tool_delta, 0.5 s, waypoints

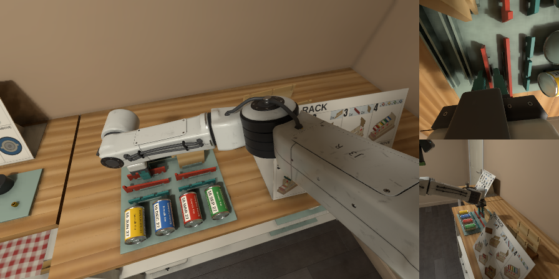R -214 569 306, 0 100 0, 27 0 -96, 22. Base. Camera 605, 0 79 62, 100 0 0

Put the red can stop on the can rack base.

R500500501500500500478 B500500500
